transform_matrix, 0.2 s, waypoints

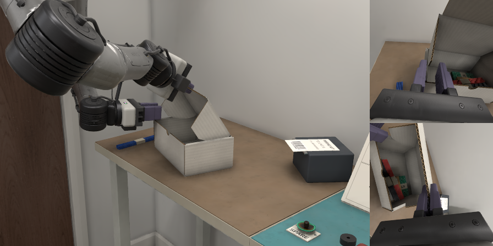R 384 -29 222, 39 80 -46, 46 27 84, 2. L 287 102 113, 87 48 -7, 48 -88 0, 21. Base. Camera 497 -1054 480, -10 94 -32, 99 11 0
right matrix: -0.797 0.464 0.386 0.384 0.542 0.267 0.797 -0.029 0.266 0.845 -0.464 0.222; gripper: 0.002
left matrix: 0.065 0.480 0.875 0.287 0.030 -0.877 0.479 0.102 0.997 -0.005 -0.071 0.113; gripper: 0.021
base: 0.000 0.000 0.000

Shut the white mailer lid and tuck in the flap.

right matrix: -0.798 0.464 0.384 0.384 0.538 0.263 0.801 -0.029 0.271 0.846 -0.460 0.222; gripper: 0.000
left matrix: 0.066 0.481 0.874 0.306 0.030 -0.877 0.480 0.114 0.997 -0.005 -0.072 0.113
base: 0.000 0.000 -0.001
